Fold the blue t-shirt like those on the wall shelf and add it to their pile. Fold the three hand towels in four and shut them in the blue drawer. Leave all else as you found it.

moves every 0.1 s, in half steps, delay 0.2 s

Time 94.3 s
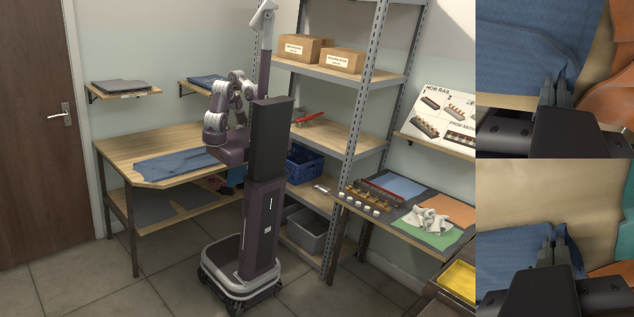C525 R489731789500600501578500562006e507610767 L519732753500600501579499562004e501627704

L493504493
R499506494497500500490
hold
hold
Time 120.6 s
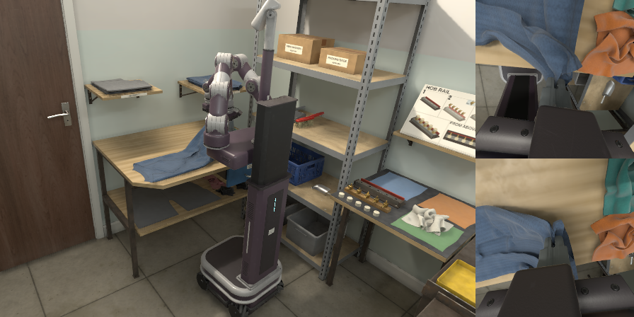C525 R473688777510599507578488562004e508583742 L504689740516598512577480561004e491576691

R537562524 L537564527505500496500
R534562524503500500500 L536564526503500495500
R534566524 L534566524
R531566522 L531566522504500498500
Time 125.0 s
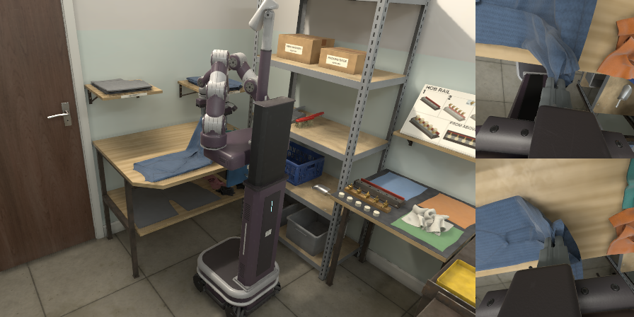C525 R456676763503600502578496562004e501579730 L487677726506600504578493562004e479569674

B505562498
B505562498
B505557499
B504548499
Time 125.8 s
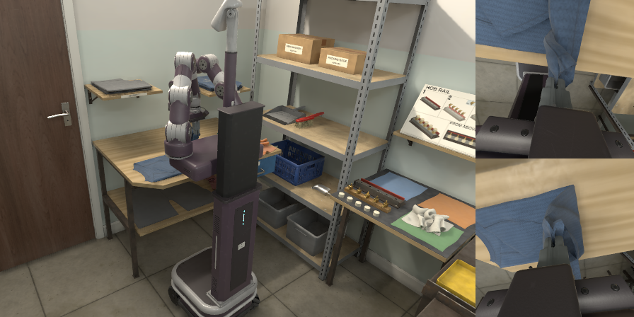C525 R422676736504600503579495561004e468579704 L452677699507600504579492561004e446569648

hold
hold
hold
hold
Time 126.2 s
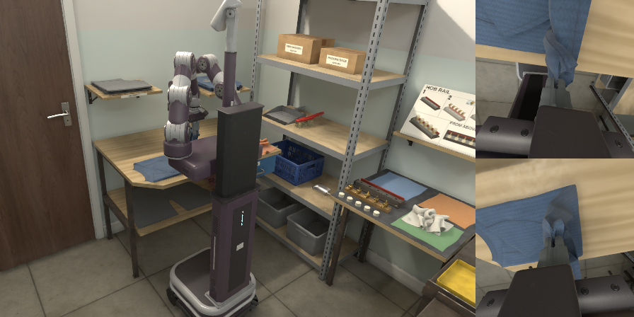C525 R423676737503600502579496561004e468579704 L453677699506600504579493561004e446569648

hold
hold
hold
hold
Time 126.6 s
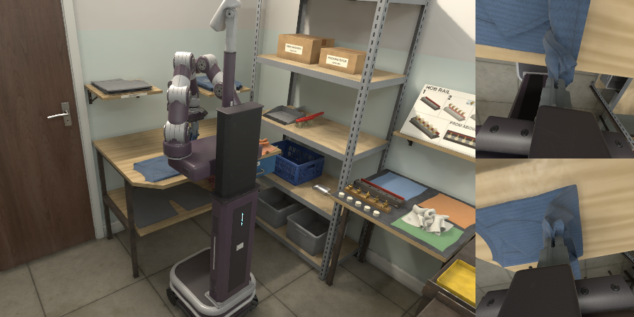C525 R422676736504600502579496562004e468579703 L453677699506600504579493561004e446569648

hold
hold
R488506489 L488506489501500498500
R474514479502500501500 L475514477502500497500
R459522468503500502500 L458522465505500496500
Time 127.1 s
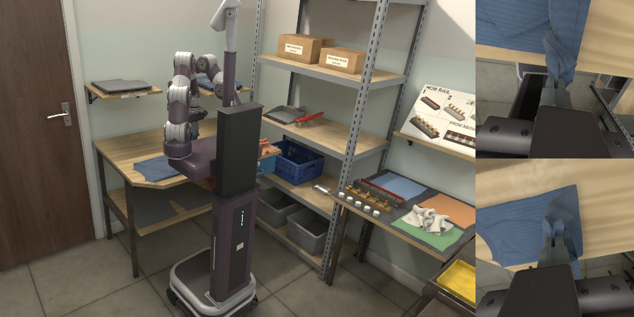C525 R422676736504600502579496561004e467580703 L453677699506600504579492561004e445569648

R449528461504498505500 L449530458505498496500
R447534457 L448536456505498496500
R449538461502500504500 L450540460506500495500
R454546465 L455544463506500495500
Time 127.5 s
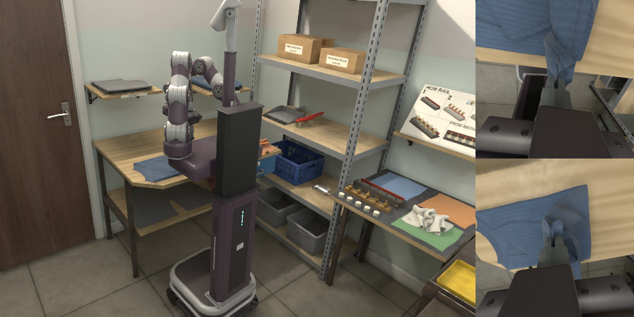C525 R413682730502600504578496562004e460584701 L444683692510599507578488562004e440569646

R458552465500500503500 L456550466505500493500
R460556467 L459556468505500493500
R460556467 L462558468506500495500
R463558469 L462560468506500495500
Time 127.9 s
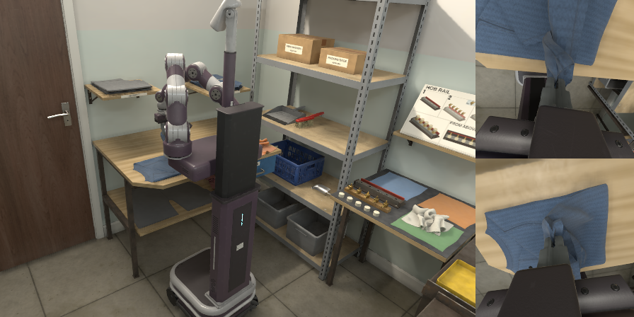C525 R403692722501600505579496562004e452593698 L434693684515598511577481561004e432574649

R465562470 L463560469506500495500
R465566470 L465564473506500495500
R467566471 L467564474505500496500
R468566472 L467566474505500496500
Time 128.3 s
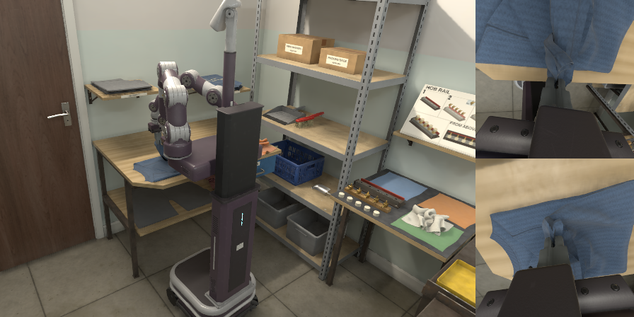C525 R395705716501600505579496562004e444604696 L426706678520597516576475560004e424586648

R470564476 L469564475
R475554480 L475550480504500498500
R483536486 L483534486
R493518493 L493516493
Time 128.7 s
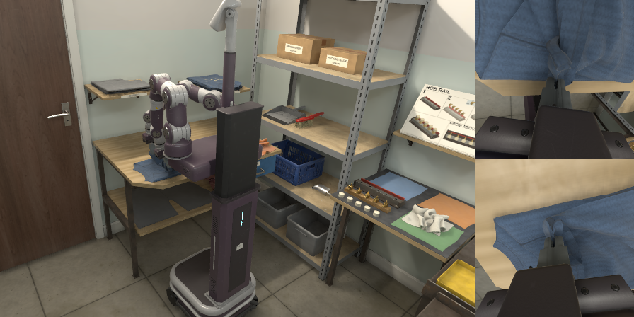C525 R388719710502600505579496562004e438617693 L419720672524595518575470560004e416599646

L500504497
hold
hold
hold
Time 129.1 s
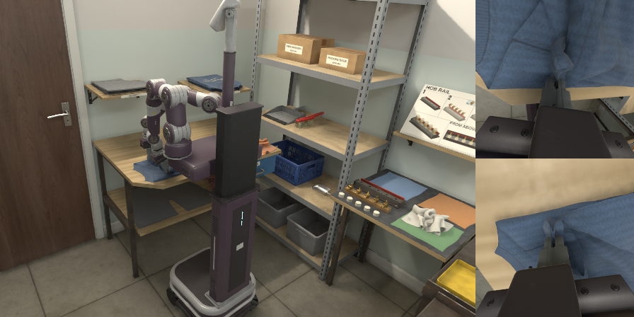C525 R386723709501600505579496562004e437620693 L417724671524595519574469559004e415601646

hold
hold
L503498502
hold
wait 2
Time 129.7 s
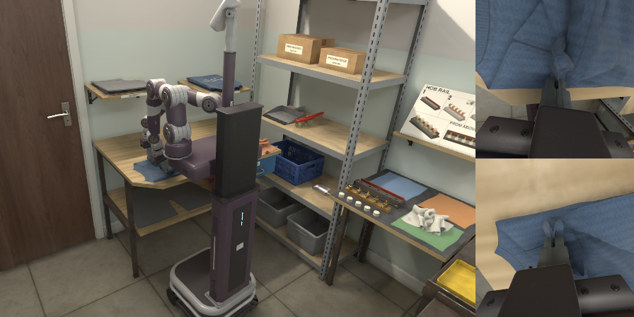C525 R386723709501600505579496562004e437620693 L417724671524595519575469559004e415601646

R499500502 L491500489
R496502502 L482502477
R493502503 L477504474500502497500
R492502504 L480504476
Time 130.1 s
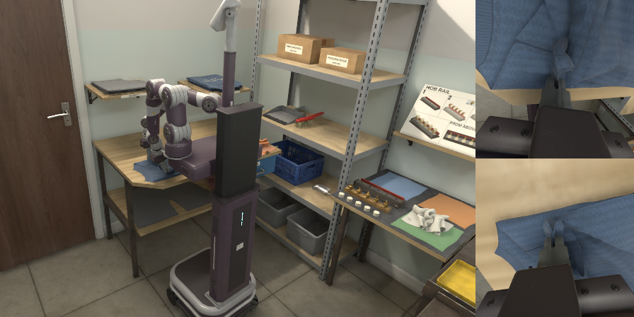C525 R386723709501600505578496562004e437621693 L415724669524595520574469559004e413601645

L489504485
L497502493499500502500
hold
R503498500
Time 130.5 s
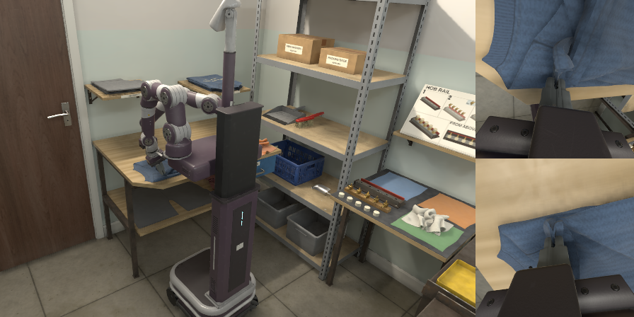C525 R384724710501600505579496562004e436622694 L412725666525595519575468559004e410602643

hold
L503498500
R503496500499498502517 L503496500498500503516
R503494500 L502492501493500510500
R504492498499500502522 L502490504490500515537
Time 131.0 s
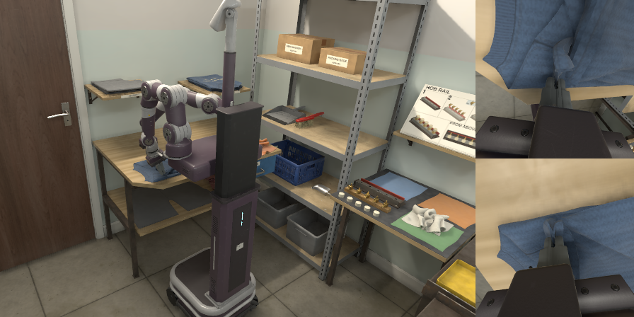C525 R384724710501600505578496562005e436622694 L412725666525595519575469559004e410602643

R504492498498500503500 L502492504488500516500
R507492500496500502526 L504492505487500518526
R510492503 L507494507487500518500
R512492504496500499527 L510494510486500520527
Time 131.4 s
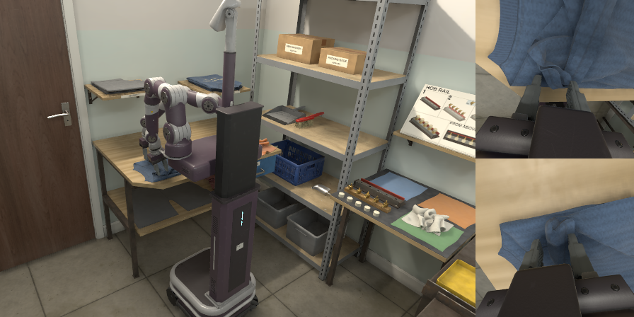C525 R385722709499600504578499563056e437620694 L412723666515598512577481561055e414598648

R515494503496500499500 L510494510486500520500
R512496504496500499500 L509496509490500515500
R507496500
hold
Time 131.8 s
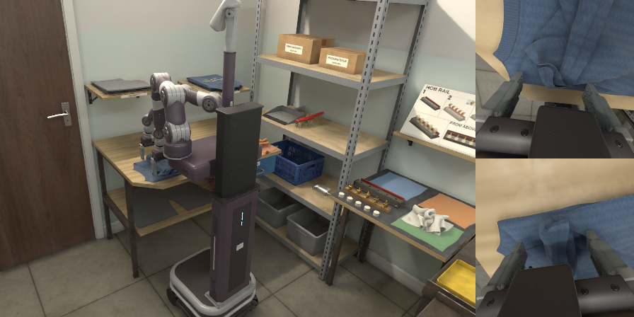C525 R387721710500600501578500562094e438618696 L413722668501600501579498562094e418595659

L501498498500500500500
hold
hold
hold
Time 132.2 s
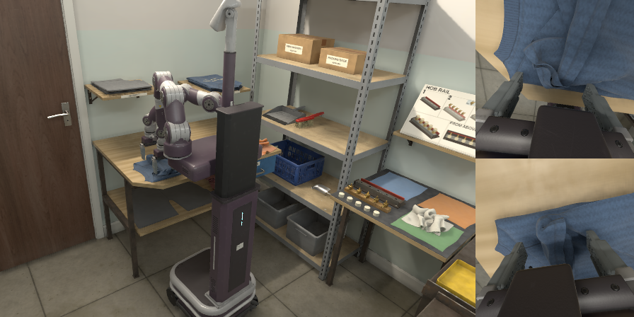C525 R387721710500600500578500563094e438618696 L413722669500600500579500562094e418595661

hold
hold
R504498501 L503498500 B500501500
R506498502 L506498502 B501502500
R508498503 L510498503 B501504500
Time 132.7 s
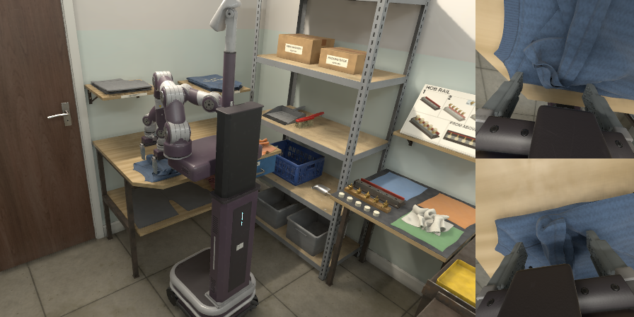C525 R387721710500600500578500563094e438618696 L413722669500600500579500562094e418595661

R511500505 L512500504 B501506500
R514500505 L514500505 B502507499
R517498504 L517498507 B502508499
R519496508 L520498510500498500500 B502510499
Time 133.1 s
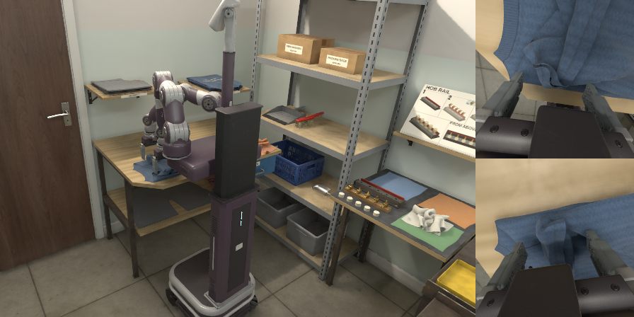C525 R387721710500600500578500562094e437617695 L414722669500600500579500562094e418595661

R522498511 L523498509 B503512499
R525498510 L523498509 B503513499
R525498510 L525498510 B503513499
R526498511 L526498511 B503514499
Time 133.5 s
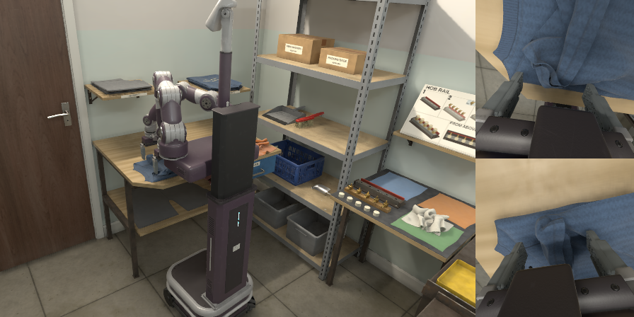C525 R388721711499600500578501562094e434614695 L414722669499600500578501562094e418595661

R528498513500498500500 L530498514 B504515498
R528498513 L530500514 B504516498
R528498513 L530500514 B504516499
R530498514 L530498514 B504516499
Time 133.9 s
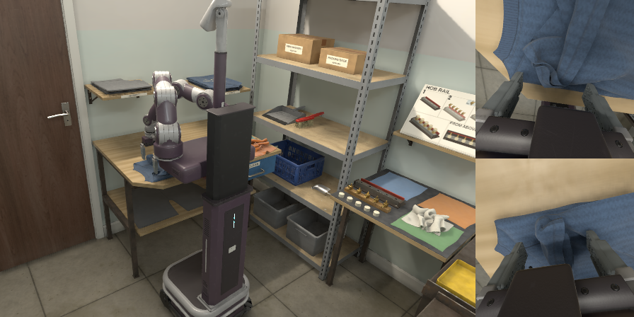C525 R388721711499600500578501563094e431611694 L414722669499600500579501562094e417595661

R531498515 L532498513501498498500 B504517498
R530498514 L534498514 B504517498
R531500512 L531498515 B504517499
R528498513 L530498514 B504516499
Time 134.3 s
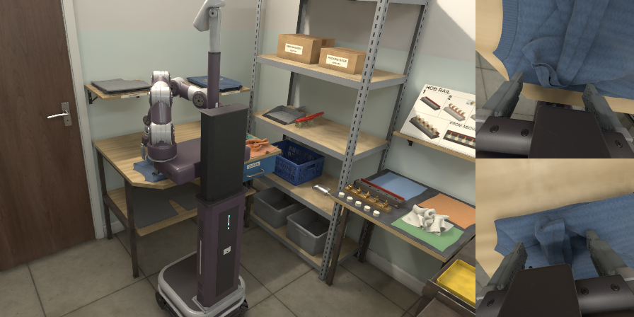C525 R388721711499600500578501562094e427609693 L414722669499600500578501562094e416595660

R528498513 L528498513 B504515498
R526498511500498500500 L528498513 B503514498
R526498511 L528498513 B503514499
R525498510 L525498510 B503513499
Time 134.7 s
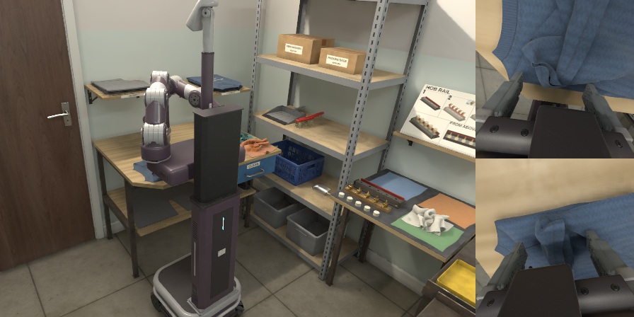C525 R388721711499600500578501562094e424607693 L414722669500600500579500562094e415595660

R520498510 L521498508 B503512499
R519498508 L519500508 B503511499
R517498507 L517500507500498500500 B502510499
R515498506 L515498506 B502508499
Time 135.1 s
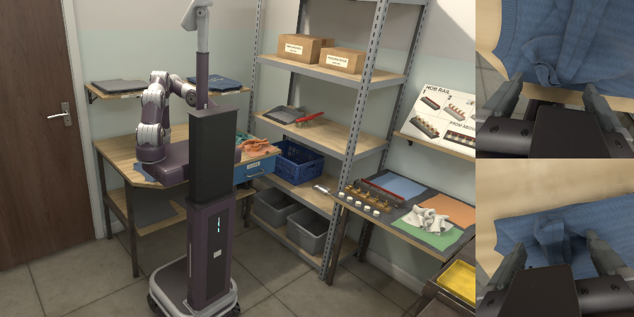C525 R388721711499600500578501562094e422605692 L414722669500600500579500562094e415595660

R512498504 L514498505 B502506500
R510498503 L512498504 B501505500
hold
R503498500 L503498500 B500501500
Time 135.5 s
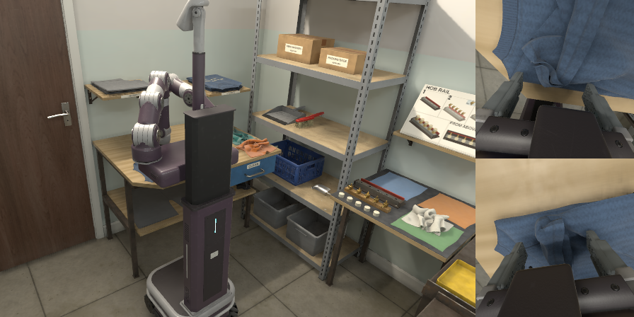C525 R388721711499600500578501562094e420605692 L414722669499600500578501562094e414595660

L503498500
hold
hold
hold
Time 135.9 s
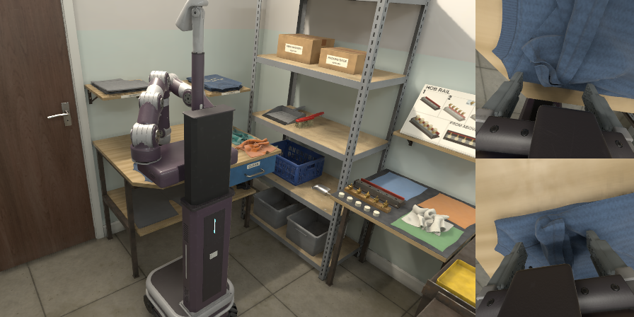C525 R388721711499600500578501562094e420605692 L414722669500600500578500562094e414595660

R498506499 L499508502
R497516500 L498518503
R493526500 L493526503
R488528496501500498500 L489528502
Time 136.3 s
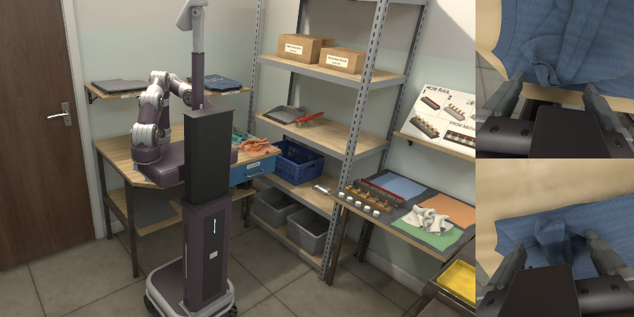C525 R387722711499600500578501562094e419606692 L414723669500600500578501562094e414597661

R479518488 L480518493501500498500
R471506479 L472506480
R468500472 L470500473
R469498471 L468500472
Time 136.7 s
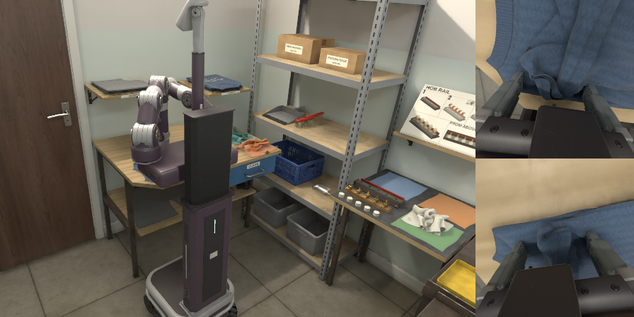C525 R384727710501600500578500562094e416611691 L411728669500600500578500562094e410601659

R470498473 L465500473
R467500474 L465500473
R467500474 L467500471
R467498471 L467500471
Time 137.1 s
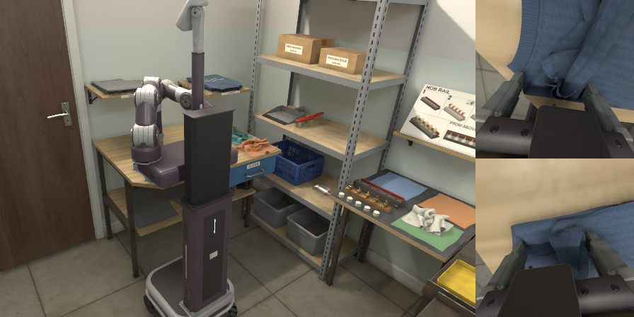C525 R377727704501600500578499562094e413613687 L404728664501600500578499562094e404601653

R465498470 L465498470
R462496468 L462498468
R462496468 L460498467
R462494468 L460496467
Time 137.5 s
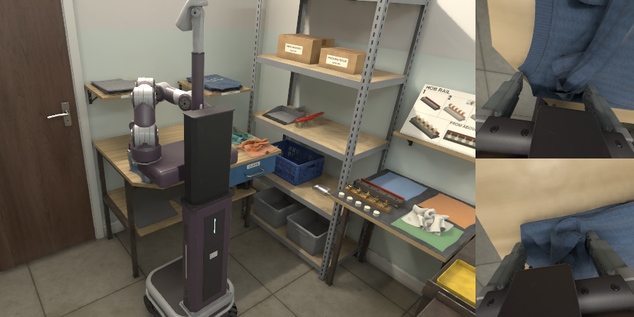C525 R370727698501600500578499562094e410616682 L396728658501600500578499562094e398601647

R464494467 L463492469
R468484472 L468484472
R478460482 L480462480
R490440493 L493442490
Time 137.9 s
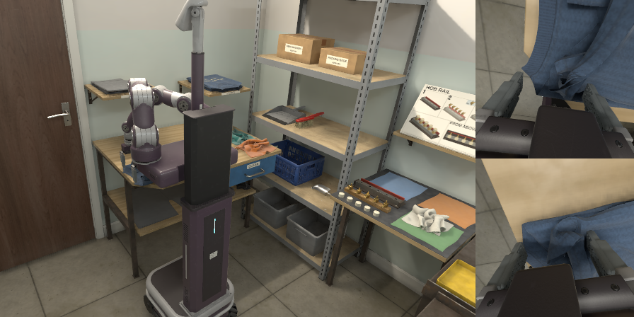C525 R362726692501600500578499562094e408618677 L388727651501600501578499562094e391599642

R500440497 L501444496
R503456500 L504458498499500502500
R503476500 L503478500
hold
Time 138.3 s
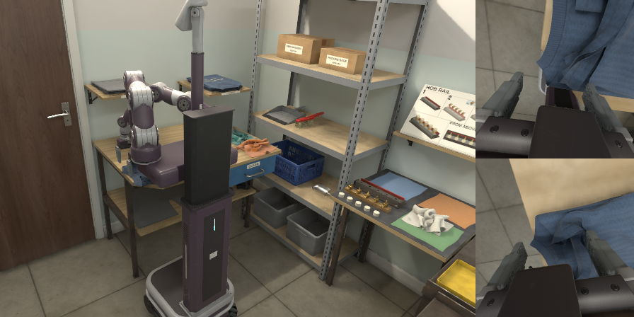C525 R359715690500600500578500562094e410611676 L386717649501600501578499562094e390589640

hold
hold
hold
hold
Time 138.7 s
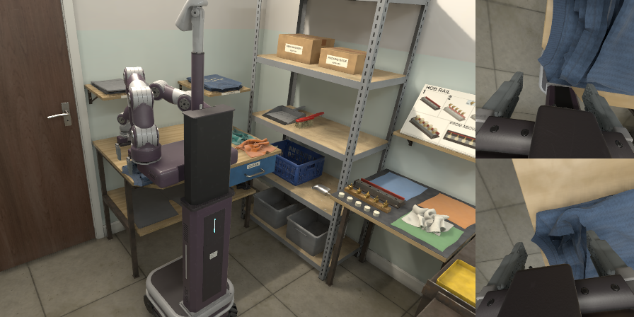C525 R359714690500600500578500562094e410610676 L386715649500600500578499562094e390588641

hold
R503498500 L504498498
hold
hold
hold
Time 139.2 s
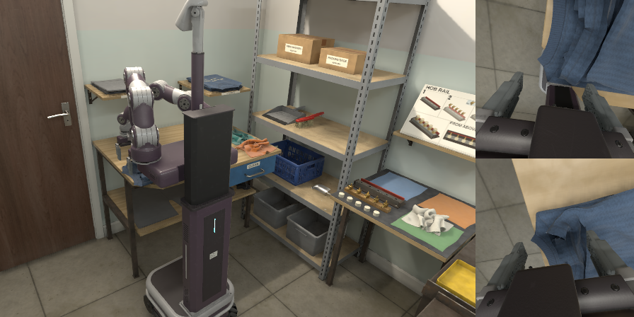C525 R360714690500600500578500562094e410610676 L386715649500600500578500562094e390588641

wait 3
B500497501
B499488502
B497476505
B496463508
B495452510
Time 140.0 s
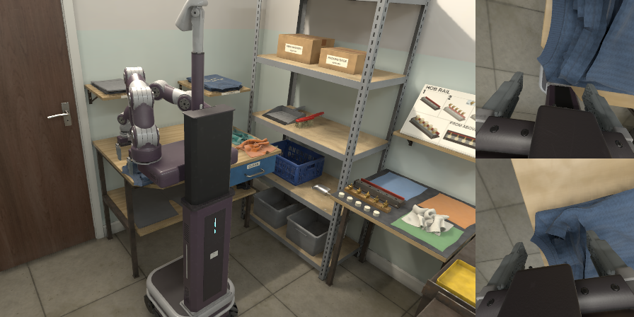C525 R361714691501600500578499563094e413610679 L388715650501600501578499563094e394588643

B495444512
B494438513
B494435514
B494436513
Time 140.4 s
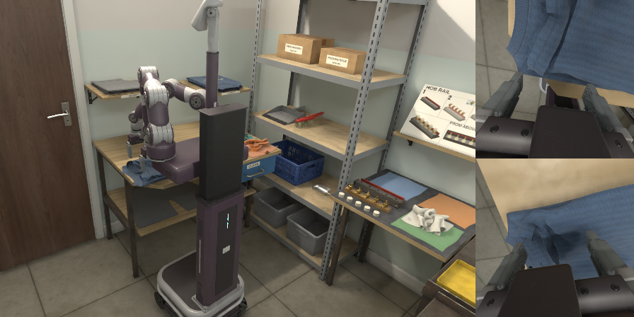C525 R377714701500600500576500565094e430610691 L405715661500600500576500565094e412588655

B494438513
B494444512
B495452510
B496463507
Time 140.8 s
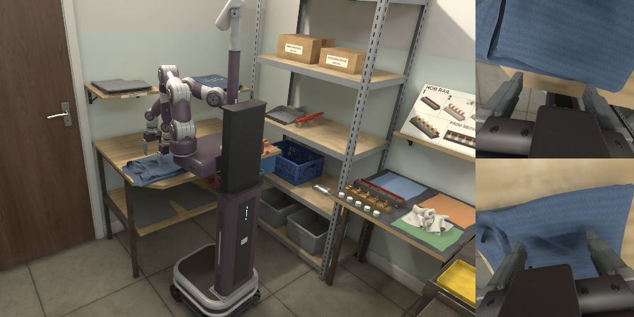C525 R395714714500600500573500568094e448610705 L424715675500600500573500568094e431588668

B497476505
B499489502
L496500495
hold
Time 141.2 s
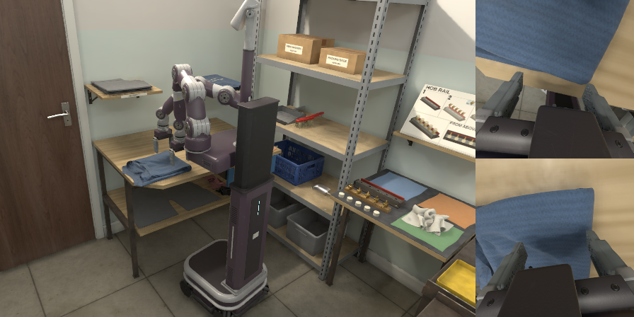C525 R405714721500600500572500569094e455611711 L435715683500600500572500569094e439588674

hold
hold
hold
hold
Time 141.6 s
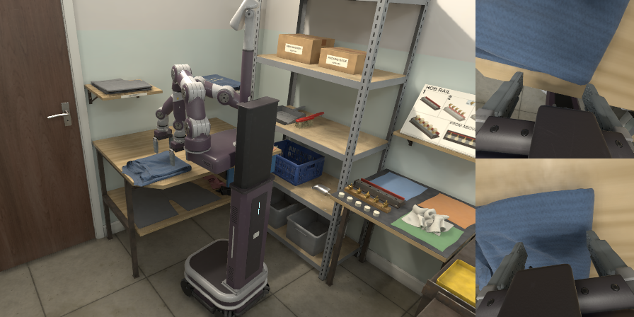C525 R404714720500600500572500569094e455610711 L434715682501600500572499569094e439588674

hold
R507508525500506500482 L514508522500506500482
R516518550500510500464 L526518546500510500464
R520524566500512500500 L534522559500512500500
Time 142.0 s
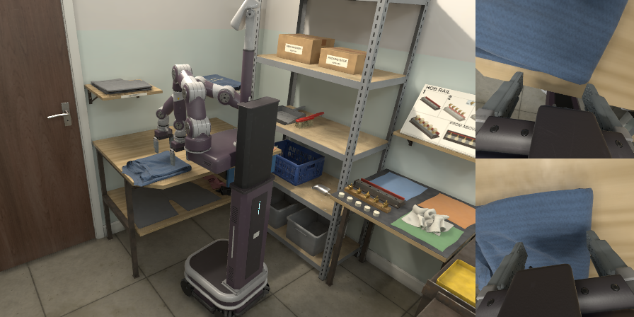C525 R404714721500600500572500569091e455611712 L434715683500600500572499569091e440589676

R517520559502512501500 L532520555500512500500
R512512535502508501500 L522512535
hold
hold
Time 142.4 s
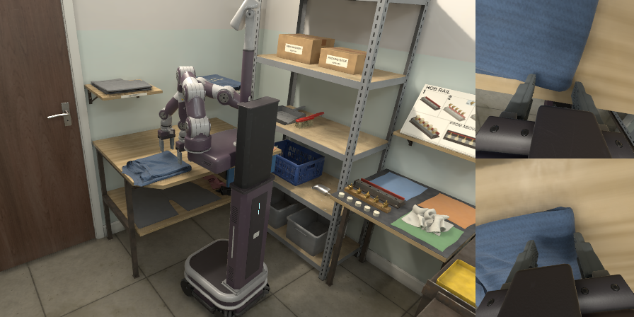C525 R407719733500600500578500563058e456614719 L440720694500600499578500563058e444593686

hold
hold
hold
R502498501
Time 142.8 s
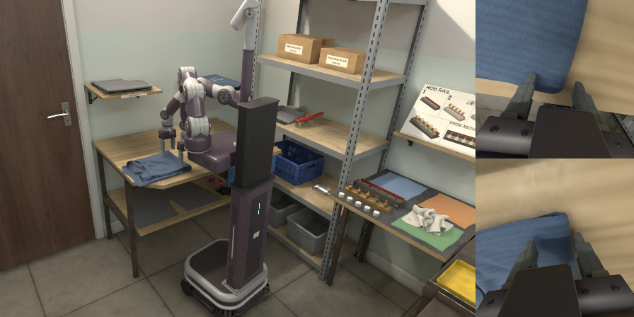C525 R407719733500600501578500562058e456614719 L441720694500600500578500563058e444593686

R502498501 L501498498
hold
hold
hold
R503508500 L500508500
